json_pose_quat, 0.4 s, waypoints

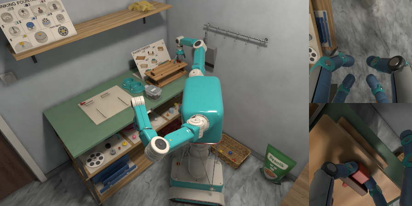R 225 -805 133, 1 -5 -100, -77 64 -4, 17, tips 0 -15 123, 76 0 122, 0 16 123, -75 0 122. L 367 273 239, 0 -1 -100, -100 -8 0, 29, tips 0 21 123, 21 0 123, 0 -21 123, -21 0 123. Base. Camera 78 1113 1167, 18 -75 -64, -98 -17 -7
{"right": {"position": [0.225, -0.805, 0.133], "rotation": [0.004, 0.422, -0.906, 0.023], "gripper": 0.017, "thumb": [0.000, -0.015, 0.123], "index": [0.076, 0.000, 0.122], "middle": [0.000, 0.016, 0.123], "ring": [-0.075, 0.000, 0.122]}, "left": {"position": [0.367, 0.273, 0.239], "rotation": [0.001, 0.736, -0.677, 0.004], "gripper": 0.029, "thumb": [0.000, 0.021, 0.123], "index": [0.021, 0.000, 0.123], "middle": [0.000, -0.021, 0.123], "ring": [-0.021, 0.000, 0.123]}, "base": [0.000, 0.000, 0.000]}

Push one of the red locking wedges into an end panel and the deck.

{"right": {"position": [0.225, -0.804, 0.133], "gripper": 0.022, "thumb": [0.000, -0.018, 0.123], "index": [0.075, 0.000, 0.122], "middle": [0.000, 0.019, 0.123], "ring": [-0.076, 0.000, 0.121]}, "left": {"rotation": [0.000, 0.734, -0.679, 0.002], "index": [0.022, 0.000, 0.123], "ring": [-0.022, 0.000, 0.123]}}
